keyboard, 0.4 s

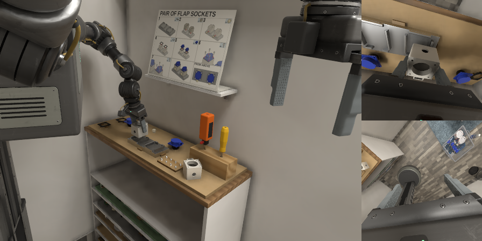R 180 104 340, 0 100 0, 32 0 -95, 110. L -176 480 1149, 18 96 23, -72 -3 70, 60. Base. Camera 570, 2 35 94, 100 -5 0

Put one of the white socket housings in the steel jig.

L> f2 s14 k1 x10
